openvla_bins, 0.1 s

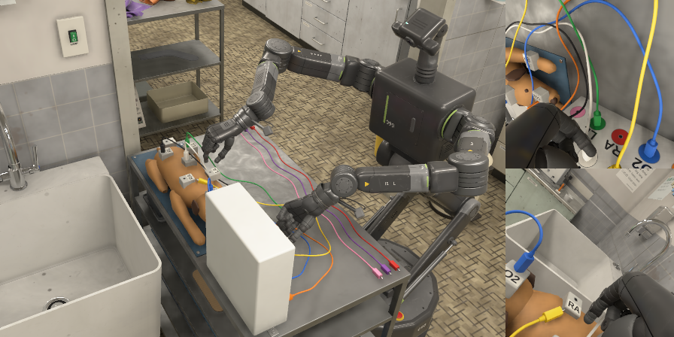R -125 -29 1666, -36 80 48, -82 -2 -58, 12, tips 15 28 124, 15 66 126, 6 44 75, -10 40 66, -21 39 59. L 85 192 1410, -58 77 -28, 42 -2 -91, 8, tips 15 -31 124, 16 -64 125, 6 -43 74, -10 -40 66, -21 -39 59. Base. Camera 1141, 4 -80 -60

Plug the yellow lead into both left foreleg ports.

128 130 126 138 118 129 30 128 128 128 128 128 128 128 128 128 128 128 128 128 128 128 132 123 130 128 128 128 26 128 128 128 128 128 128 128 128 128 128 128 128 128 128 128 128 128 128
